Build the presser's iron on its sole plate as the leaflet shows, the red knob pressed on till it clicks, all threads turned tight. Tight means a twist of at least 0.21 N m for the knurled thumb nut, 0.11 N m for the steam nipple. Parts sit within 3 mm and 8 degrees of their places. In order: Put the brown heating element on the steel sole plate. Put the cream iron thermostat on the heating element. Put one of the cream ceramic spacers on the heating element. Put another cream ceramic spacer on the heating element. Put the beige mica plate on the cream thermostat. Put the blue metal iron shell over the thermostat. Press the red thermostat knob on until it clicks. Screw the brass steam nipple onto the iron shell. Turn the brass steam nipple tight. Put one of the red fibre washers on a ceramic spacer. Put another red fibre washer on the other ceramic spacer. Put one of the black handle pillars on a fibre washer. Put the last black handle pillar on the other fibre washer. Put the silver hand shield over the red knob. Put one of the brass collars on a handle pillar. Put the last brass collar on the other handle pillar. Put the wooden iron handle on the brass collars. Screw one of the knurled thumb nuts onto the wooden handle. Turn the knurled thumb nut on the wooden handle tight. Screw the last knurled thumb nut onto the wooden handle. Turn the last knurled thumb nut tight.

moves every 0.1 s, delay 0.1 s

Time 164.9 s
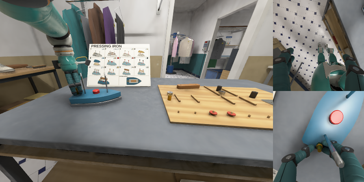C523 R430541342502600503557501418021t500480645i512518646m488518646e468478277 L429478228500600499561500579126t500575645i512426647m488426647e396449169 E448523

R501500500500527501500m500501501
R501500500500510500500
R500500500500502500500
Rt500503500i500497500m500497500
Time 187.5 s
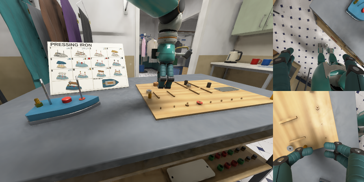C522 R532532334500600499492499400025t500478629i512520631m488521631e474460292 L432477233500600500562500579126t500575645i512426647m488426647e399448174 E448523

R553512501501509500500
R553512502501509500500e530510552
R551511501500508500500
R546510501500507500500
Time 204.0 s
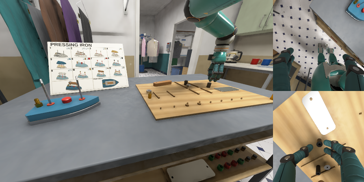C522 R615537385500600500470500405027t500477645i512521646m488521646e552464346 L432477233500600499561500579126t500575645i512426647m488426647e399448174 E448523

R498517501500499500500
R499516500
R499513500
R500507500
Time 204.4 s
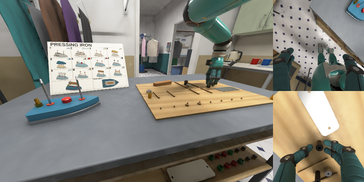C522 R614544385500600500471500404027t500477645i512521646m488521646e552468346 L432477233500600500562500579126t500575645i512426647m488426647e399448174 E448523

R500502500
hold
Rt500508500i500492500m500492500
Rt500502500i500499500m500499500
Rt500505498i500496499m500496499
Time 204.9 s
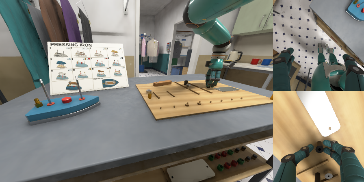C522 R614545385500600500471500404020t500481646i512518646m488518646e552469346 L432477233500600499562500579126t500575645i512426647m488426647e399448174 E448523

Rt500505500i500495500m500495500
Rt500504500i500496500m500496500
Rt500503501i500496501m500496501
Rt500504500i500496500m500496500
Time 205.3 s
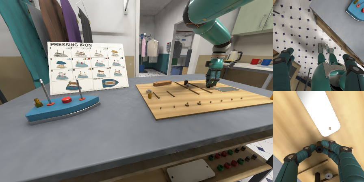C522 R614545385500600500471500404013t500484645i512515646m488515646e552469346 L432477233500600499562500579126t500575645i512426647m488426647e399448174 E448523

Rt500502499i500498499m500499499
Rt500506497i500496498m500496498
Rt500510496i500493497m500493497
Rt500509496
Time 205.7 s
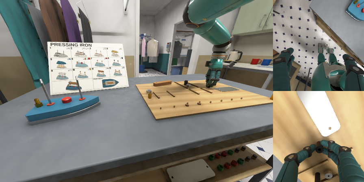C522 R614545385500600500471500404010t500486645i512514646m488513646e552469346 L432477233500600499562500579126t500575645i512426647m488426647e399448174 E448523

Rt500509496i500492497
Rm500492498
Rt500508497
Rm500492497
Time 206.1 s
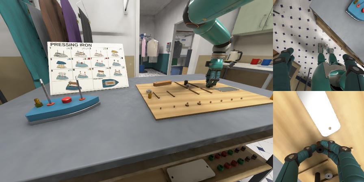C522 R614545385500600500471500404009t500487644i512513646m488513646e552469346 L432477233500600499562500579126t500575645i512426647m488426647e399448174 E448523

R500495500
R500487500
R493481498
R480477493500498500500
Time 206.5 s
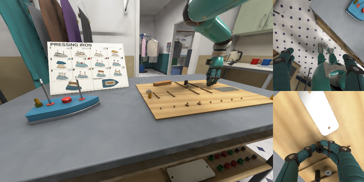C522 R613540384500600500471500404009t500487645i512513646m488513646e550466346 L432477233500600499562500579126t500575645i512426647m488426647e399448174 E448523

R465478489500496500500
R454484486499495500500
R449490484499494500500
R448492483499494500500
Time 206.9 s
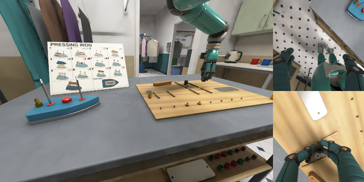C522 R597533380501600500477500403009t500487645i512513646m488513646e536460344 L432477233500600499561500579126t500575645i512426647m488426647e399448174 E448523

R448492483499494501500
R448493484499494501500
R448493484498494500500
R448492483498494500500
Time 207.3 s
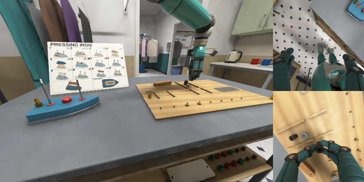C522 R574530372500600500486500401009t500487645i512513646m488513646e515455336 L432477233500600499561500579126t500575645i512426647m488426647e399448174 E448523

R448492483499494500500
R448492483499494500500
R448492484499494500500
R448492484499494500500
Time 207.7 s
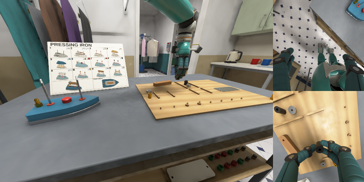C522 R549526364501600499496499400009t500487645i512513646m488513646e492450318 L432477233500600499562500579126t500575645i512426647m488426647e399448174 E448523

R448492483499494500500
R448492483499494501500e475492461
R448492483499494501500e479492461
R448492484499494500500
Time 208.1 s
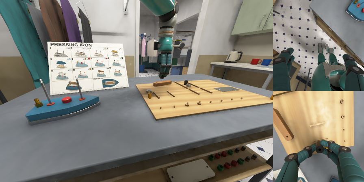C522 R529523358501600498504498400009t500487645i512513646m488513646e483448305 L432477233500600499562500579126t500575645i512426647m488426647e399448174 E448523

R448493483499494500500
R448493483499494500500
R448492484499494500500
R448492484499494501500
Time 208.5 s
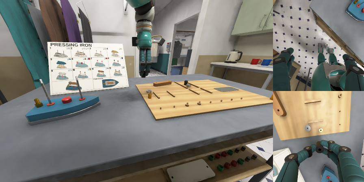C522 R506520350502600497513497401009t500487645i512513646m488513646e475448287 L432477233500600499562500579126t500575645i512426647m488426647e399448174 E448523

R448492483499494501500
R448492483499494500500e496498472
R448492483499494500500
R448491484499494501500
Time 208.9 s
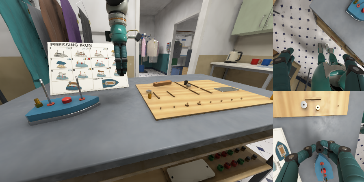C522 R484516343502600496522496403009t500487645i512513646m488513646e472448273 L432477233500600499562500579126t500575645i512426647m488426647e399448174 E448523

R448492484499494501500
R448493484500494500500
R449494483500494500500
R452495484499494501500
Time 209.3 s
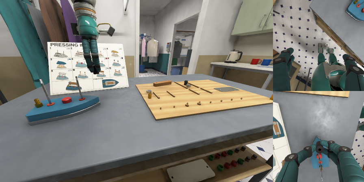C522 R461513336503600496531495405009t500487645i512513646m488513646e471449265 L432477233500600499562500579126t500575645i512426647m488426647e399448174 E448523

R460497487499495501500
R471499491499497501500
R483499495500498501500
hold
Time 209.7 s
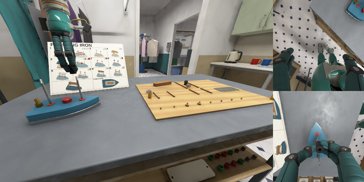C522 R445512331502600495537494407009t500487645i512513646m488513646e471451264 L432477233500600499562500579126t500575645i512426647m488426647e399448174 E448523

R499500500
hold
hold
R501501501
R502501502
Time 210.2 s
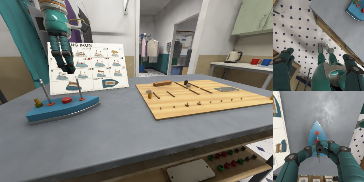C522 R444512331502600495537495407009t500487645i512513646m488513646e471451264 L432477233500600499562500579126t500575645i512426647m488426647e399448174 E448523

R504502502501500500500
R504502503
R503502502501500500500
R504502502501500500500
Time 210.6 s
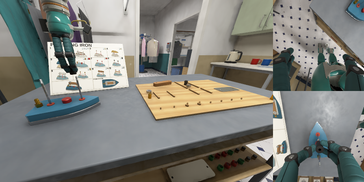C522 R446512332502600496537496407009t500487645i512513646m488513646e471451264 L432477233500600499562500579126t500575645i512426647m488426647e399448174 E448523

R503503502501500500500
R501504501
R500505500
R500505500
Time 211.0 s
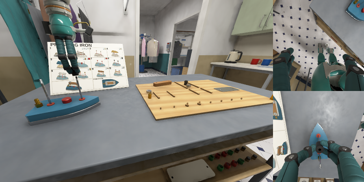C522 R447514332502600497537497407009t500487645i512513646m488513646e471452264 L432477233500600499561500579126t500575645i512426647m488426647e399448174 E448523

R500505500
R500505500
R500504500e500499500
Re501496499
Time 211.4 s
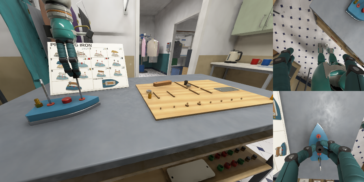C522 R447516332502600497537497407009t500487645i512513646m488513646e470453264 L432477233500600499562500579126t500575645i512426647m488426647e399448174 E448523

hold
hold
hold
R500507500
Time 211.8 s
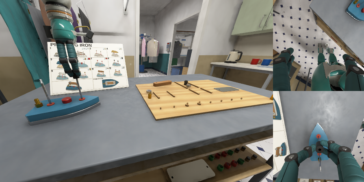C522 R447516332502600497537497407009t500487645i512513646m488513646e471452264 L432477233500600500562500579126t500575645i512426647m488426647e399448174 E448523

R500515500
R500523500
R500528500
R500531500
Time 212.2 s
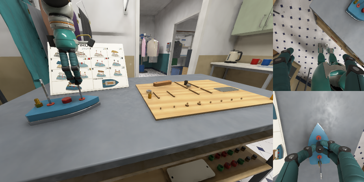C522 R447523332502600497537497407009t500487645i512513646m488513646e470455264 L432477233500600499562500579126t500575645i512426647m488426647e399448174 E448523

R500530500
R500525500
R500518500t500506498i500494498m500495498
R499509500t500502499i500498499m500498499
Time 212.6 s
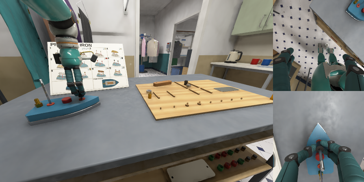C522 R447535332502600497537497407009t500487645i512513646m488513646e469461265 L432477233500600499562500579126t500575645i512426647m488426647e399448174 E448523

R500503500t500499500i500501500m500501500
Rt500498500i500502500m500502500
Rt500497500i500503500m500503500
Rt500496500i500504500m500504500
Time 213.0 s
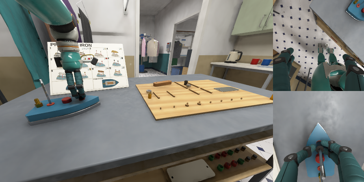C522 R447537333502600497537497407013t500485645i512515646m488515646e469463265 L432477233500600500562500579126t500575645i512426647m488426647e399448174 E448523

Rt500497500
Rt500498500
Rt500498500m500502500
Ri500501500
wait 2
R500491500
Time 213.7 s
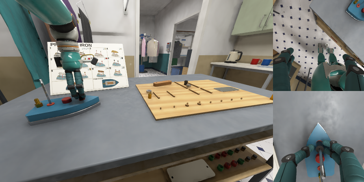C522 R447537332502600497537497407022t500480645i512519646m488519646e469463265 L432477233500600499562500579126t500575645i512426647m488426647e399448174 E448523

R500481500t500497500i500503500m500503500
R500466500
R501456500
R506451503500499500500e504473499
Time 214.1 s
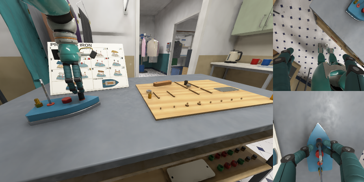C522 R447526332502600497537497407026t500478645i512521646m488521646e470456264 L432477233500600499562500579126t500575645i512426647m488426647e399448174 E448523

R513456506500497500500
R528476514500495500500
R543499521500492500500
R550509524500491500500
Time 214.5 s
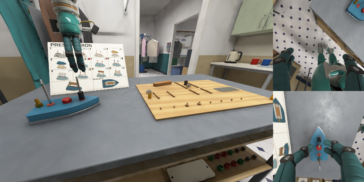C522 R456512337501600498542497410027t500477645i512522647m488522646e471449266 L432477233500600500562500579126t500575645i512426647m488426647e399449174 E448523

R550509524500491500500
R550509524500491500500e503494523
R550510524500491500500
R550510524500491500500
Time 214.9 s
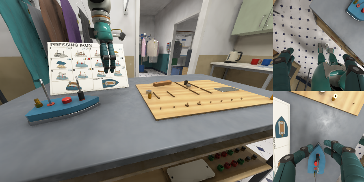C522 R478516347501600498555498416028t500477645i512522647m488522646e472447276 L432477233500600499561500579126t500575645i512426647m488426647e399449174 E448523

R550509524501490500500
R550509524501490500500
R550509524501491500500
R550509524500491500500
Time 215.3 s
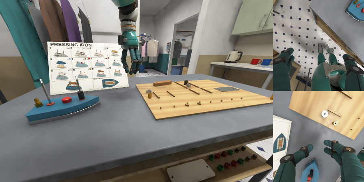C522 R500520358501600498566498425028t500477645i512522647m488522646e476447291 L432477233500600500562500579126t500575645i512426647m488426647e399448174 E448523

R550509524500491500500e518499539
R549510524501491500500e521499539
R549510523501491500500
R550510523501491500500
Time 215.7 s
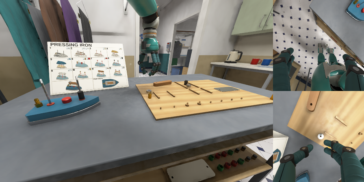C522 R521524368500600499575499434028t500477645i512522647m488522646e486447309 L432477233500600500562500579126t500575645i512426647m488426647e399448174 E448523

R550508524501490500500
R550509524500490500500
R550510524500491500500
R550509523501491500500
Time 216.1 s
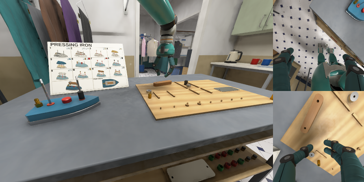C522 R543528378500600499584499446028t500477645i512522647m488522646e500450325 L432477233500600500562500579126t500575645i512426647m488426647e399448174 E448523

R550509523501491500500
R550509524501491500500
R550510524501491500500
R547509522501492500500
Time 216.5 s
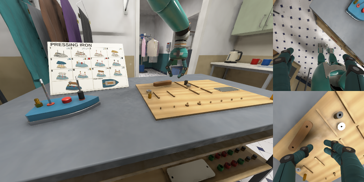C522 R565532389500600499591499458028t500477645i512522647m488522646e518455338 L432477233500600500562500579126t500575645i512426647m488426647e399448174 E448523

R543508520501492500500
R533506516501494500500
R522504511501496500500
R511501505
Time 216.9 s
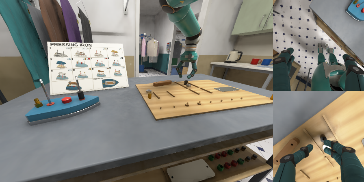C522 R581535396500600499594500467028t500477645i512522647m488522646e531460343 L432477233500600500562500579126t500575645i512426647m488426647e399448174 E448523

hold
R500500500
hold
R500501500
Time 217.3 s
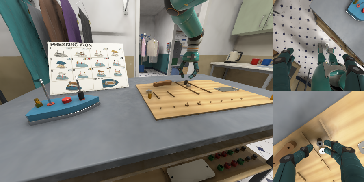C522 R584536397500600500595500469028t500477645i512522647m488522646e534460344 L432477233500600499561500579126t500575645i512426647m488426647e399448174 E448523

R500506499500501500500
R500511498
R500514498500502500500
R500516499
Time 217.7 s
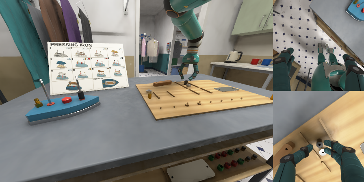C522 R584539397500600500595500468028t500477645i512522647m488522646e534462344 L432477233500600499562500579126t500575645i512426647m488426647e399448174 E448523

R500516499
R500512500
R500507500
hold
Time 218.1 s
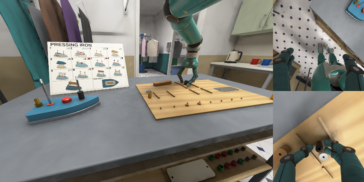C522 R584545396500600500594500467028t500477645i512522647m488522646e535465344 L432477233500600499562500579126t500575645i512426647m488426647e399448174 E448523

hold
Rt500503500i500496500m500496500
Rt500511500i500489500m500489500
Rt500504500i500498500m500498500
Rt500504499i500497499m500497499
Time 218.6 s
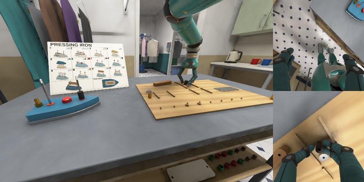C522 R584545396500600500594500467016t500483645i512516647m488516647e535466344 L432477233500600499562500579126t500575645i512426647m488426647e399448174 E448523

Rt500507498i500493498m500494498
Rt500511496i500490497m500490497
Rm500492498
Rm500493498
